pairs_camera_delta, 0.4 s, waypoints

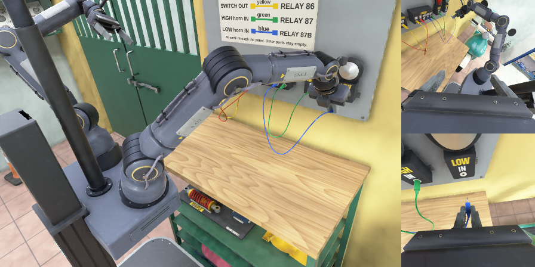R 447 -85 914, 50 45 74, 68 32 -66, 11. L -301 -351 1005, 68 71 -18, -40 15 -90, 110. Base. Camera 783, -13 -83 -54

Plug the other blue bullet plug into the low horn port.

R: position x=+29 y=-28 z=+19 rotation rx=-0.3 ry=-2.6 rz=-1.8 grip=-11 | L: position x=+0 y=+0 z=+0 | base forward=+0 left=+0 turn_left=+0.0
